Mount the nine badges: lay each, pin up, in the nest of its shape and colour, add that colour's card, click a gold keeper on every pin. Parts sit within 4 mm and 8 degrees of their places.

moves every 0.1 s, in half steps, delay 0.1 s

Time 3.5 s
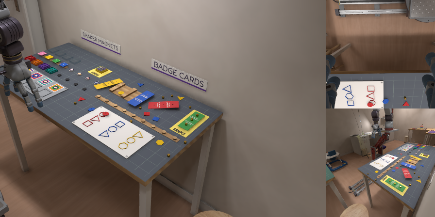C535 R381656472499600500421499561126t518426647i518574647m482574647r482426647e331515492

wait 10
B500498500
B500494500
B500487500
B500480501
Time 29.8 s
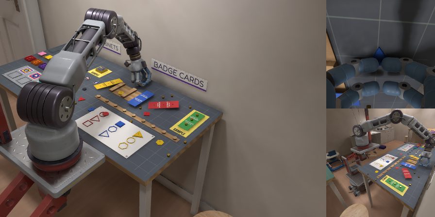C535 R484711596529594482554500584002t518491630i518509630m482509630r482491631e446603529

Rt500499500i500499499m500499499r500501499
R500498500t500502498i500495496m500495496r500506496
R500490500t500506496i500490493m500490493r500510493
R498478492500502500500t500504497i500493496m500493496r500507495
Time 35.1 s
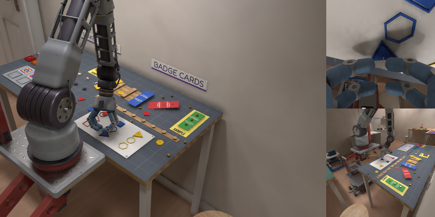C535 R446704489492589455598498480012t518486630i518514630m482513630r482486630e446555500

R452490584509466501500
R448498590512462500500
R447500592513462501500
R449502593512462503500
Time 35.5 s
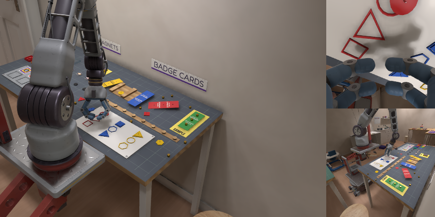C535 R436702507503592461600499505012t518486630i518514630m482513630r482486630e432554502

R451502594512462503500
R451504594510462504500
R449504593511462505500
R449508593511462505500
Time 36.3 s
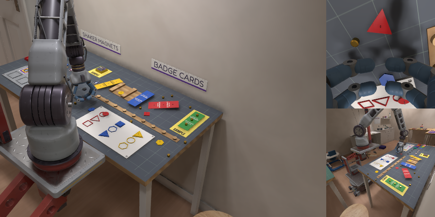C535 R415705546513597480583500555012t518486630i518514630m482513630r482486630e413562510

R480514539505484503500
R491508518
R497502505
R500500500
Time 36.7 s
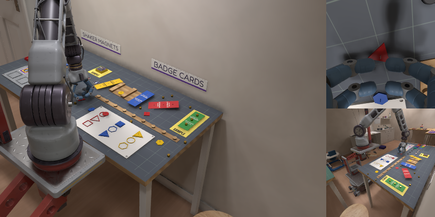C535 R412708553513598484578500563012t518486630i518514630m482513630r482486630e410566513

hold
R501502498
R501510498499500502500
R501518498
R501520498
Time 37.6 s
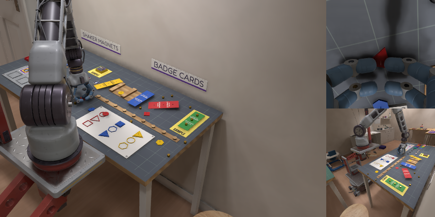C535 R412712553512598483578501563007t518488630i518512630m482512630r482488631e410569515

Rt500503500i500496500m500495500r500505500
Rt500503500i500496500m500495500r500505500
Rt500503501i500501501
R500498500t500501499i500497498m500497498r500504497
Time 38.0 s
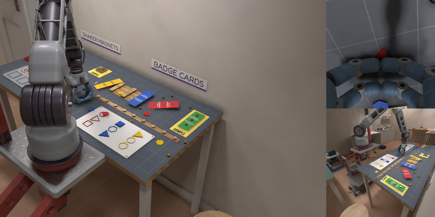C535 R412712553512598484578501563000t518493630i518507630m482507631r482494631e410569515

R500490500t500503497i500492495m500492494r500508494
R503482495498502499500t500505495i500488492m500489492r500511492
R508474484500506500500t500503498i500494497m500493496r500507496
R518472467500514500500t500503499i500495498m500494497r500506497
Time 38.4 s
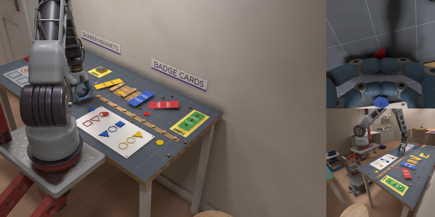C535 R412709552513598483578501562000t518493629i518506629m482506630r482494630e410568514

R532474445500522500500
R541482427500528500500
R548488416500532500500
R549494410498536499500
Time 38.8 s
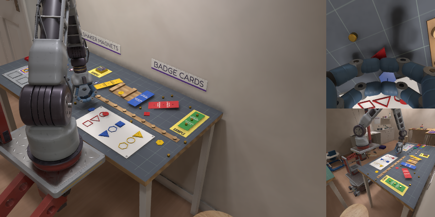C535 R419705539509598482588501548000t518493630i518506630m482506630r482494630e415560508

R549500410498536499500
R547504414498534499500
R543506423500530500500
R537508433500526500500
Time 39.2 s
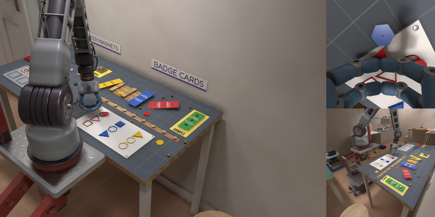C535 R429705521505598479597500525000t518493630i518506630m482506630r482494630e423554503

R529510450498520499500
R518510467498514499500
R510506485
hold
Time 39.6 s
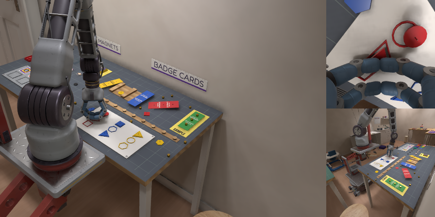C535 R434707512502598479599500512000t518493630i518506630m482506630r482494630e430553501

hold
hold
hold
R501504503496492495500
R502510504494486491500
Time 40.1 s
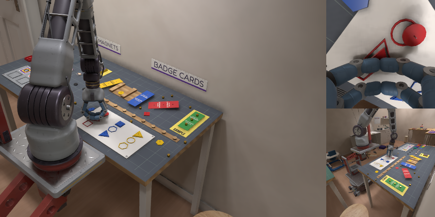C535 R435707512503598478599500512000t518493630i518506630m482506630r482494630e430553501

R501512503494490494500
R500510500497496498500i500496498m500495498r500505498
R500508500t500501499i500499499m500498499r500502499
Rt500499500i500501500m500501500r500499500
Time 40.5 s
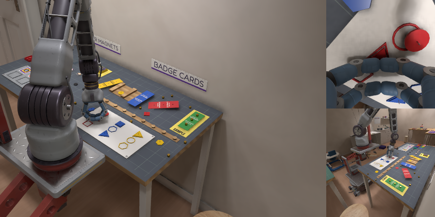C535 R435709512508597475598497519000t518493630i518506630m482506630r482494630e428556504

R500502500
Rt500498500i500501500
Ri500502500m500501499r500499499
Rt500497500i500504500m500503500r500497500
Rt500495500i500507500m500506500r500494500
Ri500506501
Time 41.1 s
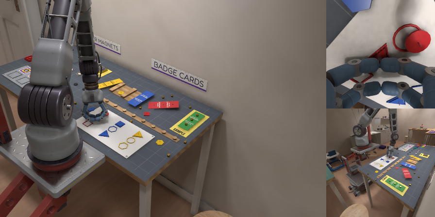C535 R435709512508597475598497519001t518491630i518508630m482508630r482492630e428556505

Rr500496500
hold
R500496500
R500488500
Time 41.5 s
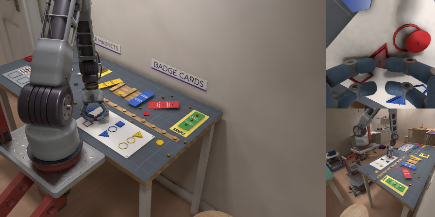C535 R435709512508597475598497519011t518487630i518514631m482513630r482487630e428556505

R503478502502502501500
R511470509502504501500
R525476520503510502500
R538488533504514505500
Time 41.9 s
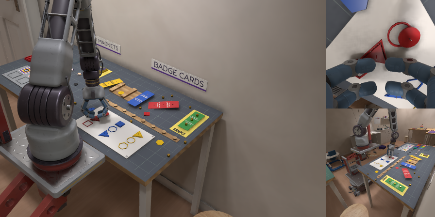C535 R436704513507597476599497516011t518486630i518514631m482514630r482486630e429553502

R542502535504516505500
R533512530504514505500
R521512520
R509506508
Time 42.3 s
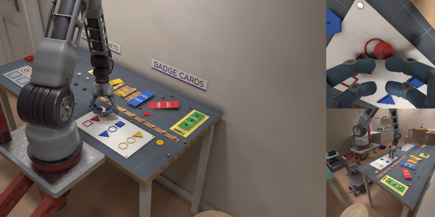C535 R444705520501598478600501506011t518486630i518514631m482514630r482486630e436554501

hold
hold
hold
R500506500500502500500
R498514499501504498500
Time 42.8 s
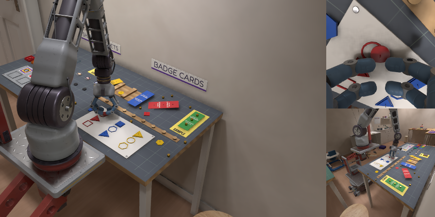C535 R444706521501598479600501506011t518486630i518514631m482514630r482486630e437555502

R500518500
R500516500t500502501i500498500m500499501r500501501
R500512500t500505500i500495500m500496500r500505500
R500506500t500505500i500495500m500495500
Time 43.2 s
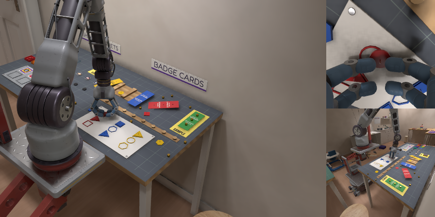C535 R444709520501598479600500504009t518488630i518513631m482513631r482487631e437557504

R500502500t500504500i500495500m500495500r500505500
Rt500503500i500495500m500495500r500505500
Rt500498500i500495500m500495500r500505500
Rt500500499i500498498m500498498r500502498
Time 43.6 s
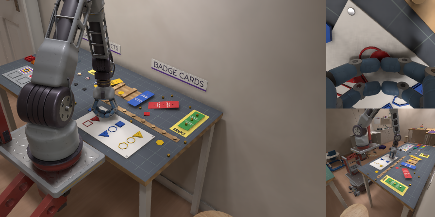C535 R444709521501598479600500504000t518492630i518507631m482507631r482493631e437558505

Rt500504497i500494495m500494495r500506495
R500494500t500508495i500491493m500489492r500511492
R500488500i500492495m500491494r500509494
R496482500500496500500t500504498i500495498m500494497r500506497
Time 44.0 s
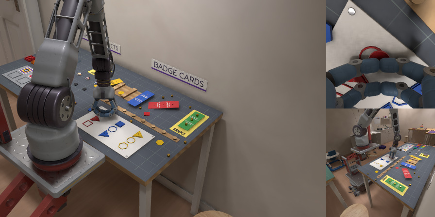C535 R444709521501598479600500504000t518493629i518506629m482506629r482494629e437558504

R490482501499494502500t500503499i500496499m500496498r500505498
R487490501499490502500
R487500501500490500500m500495498
R493504500500494500500
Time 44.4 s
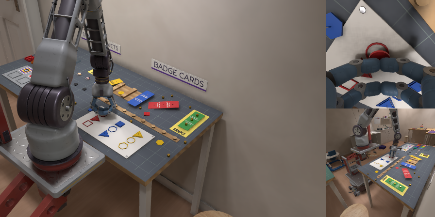C535 R442706521502598479600501510000t518493630i518506630m482506629r482494630e435555503

R497502501
hold
hold
R501498503486500496500
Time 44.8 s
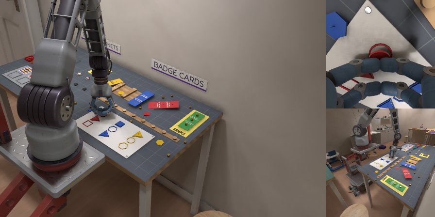C535 R441706521502598479599501511000t518493630i518506630m482506630r482494630e435556503

R500496504473500495500
R500496504467500493500t500503498i500494497m500494497r500506497
R500496504469500493500i500495497
R501504503480498494500
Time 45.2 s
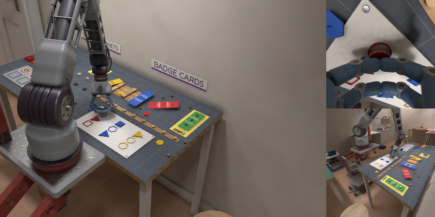C535 R442705521506592461599499511000t518493630i518506630m482506630r482494630e433559507

R502510501
R500512500
R499510502t500502499i500496498m500496498r500504498
R500508500t500501499i500499499m500498499r500502499
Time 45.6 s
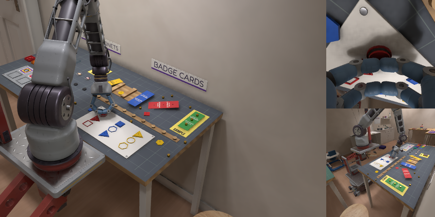C535 R442707521508589456599498512000t518493630i518506630m482506630r482494630e432564511

R500506500t500499500i500501500m500501500r500499500
hold
Rt500498500i500501500m500501500r500499500
Ri500502500m500501500r500499500
Rt500496500i500505500m500503500r500496500
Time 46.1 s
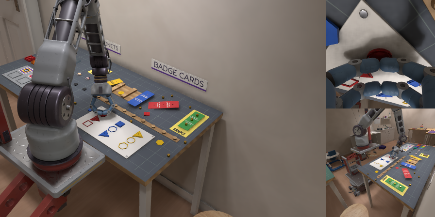C535 R442708521508590456599498512000t518492630i518506630m482508630r482493630e432565512

Rt500495500i500507500m500506500r500494500
Rt500496500
Rt500498500
R500496500t500499501i500502501r500498501
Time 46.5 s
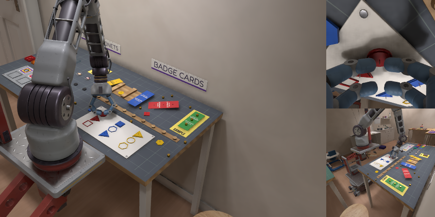C535 R442708521508590456599498512010t518487630i518513630m482513630r482487630e432565512

R500488500t500495501i500505500m500505500r500495500
R501480506t500492500i500508500m500508500r500492500
R508474521502494501500t500490500i500510500m500511500r500489500
R516474546502486501500t500491500i500510500m500510500r500490500
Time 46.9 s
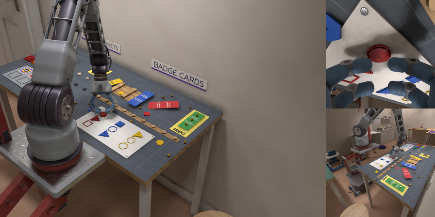C535 R442705522508590456599498513022t518480630i518519630m482519630r482481631e432563510

R525482570503478502500
R531492590505474503500
R534496599505472503500
R536502601506470501500
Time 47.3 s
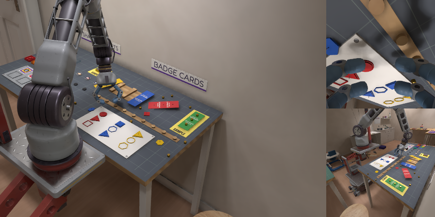C535 R447702538512591461596499528038t518473630i518527630m482527630r482473631e432564511

R536506601508470503500
R534512597507472504500
R531516590505474503500
R527520578505476503500
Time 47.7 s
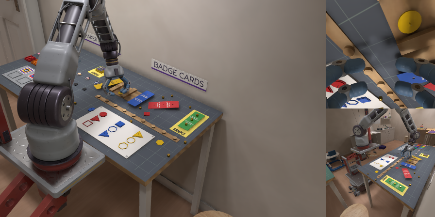C535 R455704559517593467588500548038t518473630i518527630m482527630r482473631e434572517

R519520559503482502500
R513518539502490501500
R506508518503494499500
hold
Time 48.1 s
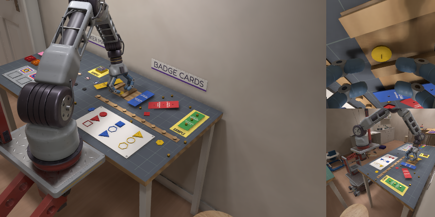C535 R459708570519594471582501557038t518473630i518527630m482527630r482473631e436581522

hold
R500502500
hold
hold
R500506500
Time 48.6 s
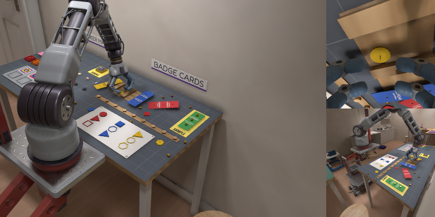C535 R459708570520594472582500558038t518473630i518527630m482527630r482473631e436581522

R499514502499502502500
R499518502
R500518500t500503500i500499500m500499500r500501500
R498512499t500507500i500496500m500496500r500505500
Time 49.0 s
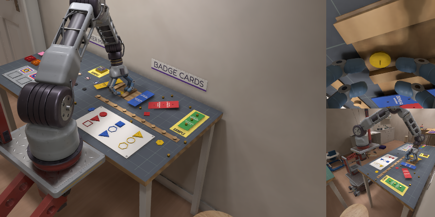C535 R458710570519594471582501557038t518473630i518527630m482527630r482473631e436583523

R500508500i500492500m500492500r500508500
Rt500503500i500490500m500490500r500505500
Rt500501500i500496501m500495500r500505500
Rm500496500r500505500
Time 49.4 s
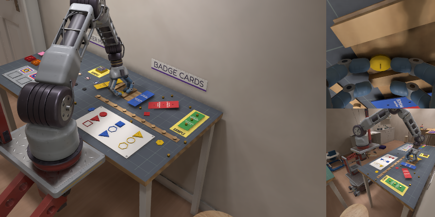C535 R458712571519594472582501557025t518479630i518520630m482519630r482479631e436584523

Rt500498499i500498499m500499499r500503499
Rt500500499i500495498m500496498r500504498
R498494499m500497498
R499484497t500503500i500494499m500495499r500504499
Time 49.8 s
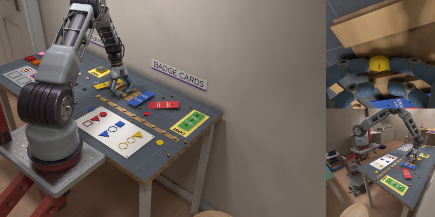C535 R458712570519594472582501557024t518478630i518519629m482516629r482484629e436584523

R502470485500504500500t500505499i500494499r500504499
R507462467500512500500t500504499i500496500m500499501r500501500
R511464441500524500500
R515476415500534500500
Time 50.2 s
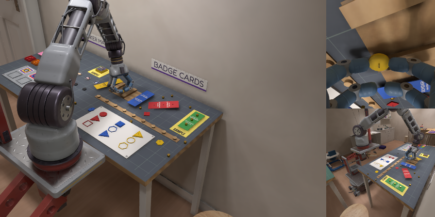C535 R459705566517594471585501552024t518479631i518518631m482513629r482487629e437579520

R519486401498540499500i500495498
R519494398498540499500
R519500398500540500500
R517498397500540500500
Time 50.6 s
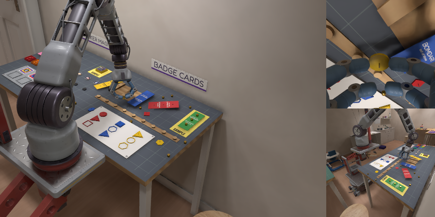C535 R463703545509594467596500527023t518479631i518518631m482513629r482486629e442568513

R518500400499540502500
R518500400499540502500
R518500400498540499500
R518498400498540499500
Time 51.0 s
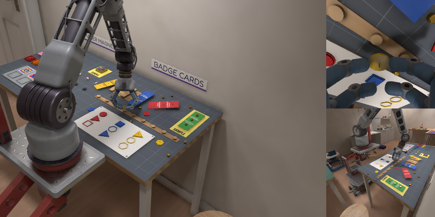C535 R466703524499594466600501497023t518479631i518518631m482513629r482486629e449561504

R519500401500540500500
R519500401500540500500
R518502403500540500500
R518506403498540499500
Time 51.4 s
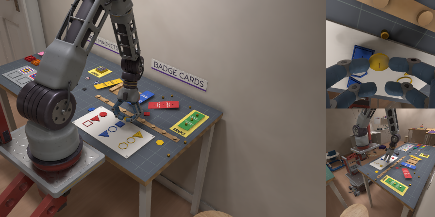C535 R470703503489594467595500468023t518479631i518518631m482513629r482486629e458556495

R518508407498538499500
R516512414500536500500
R513516430500528500500
R509518449500520500500
